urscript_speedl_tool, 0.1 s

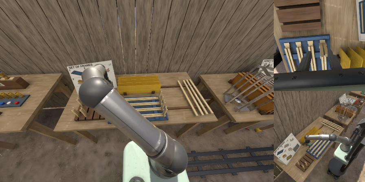R -243 592 492, 0 100 0, -7 0 100, 41. Base. Camera 762, 0 77 64, 100 0 0

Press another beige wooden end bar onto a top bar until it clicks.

speedl(in_tool([0.184, -0.126, -0.025, 0.00, 0.00, 0.00]), a=5)
rq_move(159)
set_base([0.000, 0.000, 0.00])
